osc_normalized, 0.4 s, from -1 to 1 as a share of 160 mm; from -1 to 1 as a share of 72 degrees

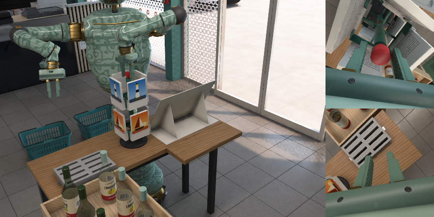R 520 -314 1145, 48 -1 -88, 0 -100 1, 26. L 383 38 1163, 1 -1 -100, 66 75 0, 46. Base. Camera 1973 30 1772, -88 10 -46, 13 99 -3

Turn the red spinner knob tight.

[0.000, 0.000, 0.000, 0.000, 0.000, 0.000, 0.53, -0.024, 0.023, 0.172, 0.000, 0.000, 0.000, 0.17, 0.000, 0.000, 0.000]
